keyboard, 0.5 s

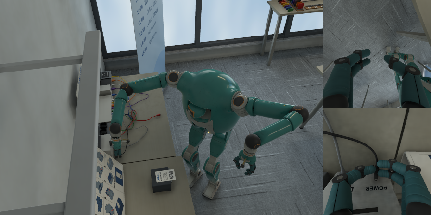R -365 1535 1176, -8 99 -11, 24 -9 -97, 3, tips 0 -12 129, 12 8 130, -12 8 131. L 372 1326 900, -5 100 2, -81 -5 58, 30, tips 0 24 145, 12 -23 146, -12 -23 146. Base. Camera 2312, -3 69 73, 100 5 0

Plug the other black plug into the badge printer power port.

R> a8 r6 s1 x3 L> x1
